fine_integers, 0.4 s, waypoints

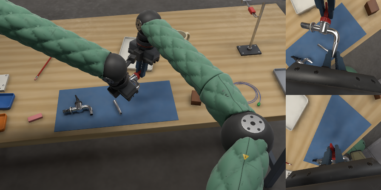R 824 300 139, -19 6 -98, -8 -100 -5, 12. L 705 278 133, 35 8 -93, -17 -97 -14, 13. Camera 184 -169 891, 54 39 -74, 57 -82 -2
82377,30042,13950,-30693,1236,3002,1182,70528,27818,13326,-29701,2944,-5217,1292

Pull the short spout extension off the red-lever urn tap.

82582,29997,13945,-30663,1241,2897,0,69583,27789,13217,-28387,3344,-5197,1
